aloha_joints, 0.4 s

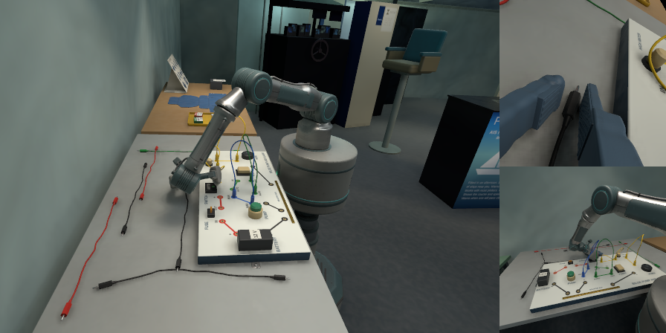R joints -54 67 75 -48 84 -41, 494 324 20, 32 -81 -48, -89 -44 15, 21. Torso joints 192. Base. Camera 56 1347 629, 17 -88 -44, -97 -22 7
[-0.940, 1.176, 1.316, -0.840, 1.467, -0.711, 0.23, 0.192, 0.000, 0.000, 0.000]

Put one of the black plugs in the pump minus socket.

[-0.939, 1.185, 1.310, -0.840, 1.466, -0.711, 0.07, 0.192, 0.000, 0.000, 0.000]
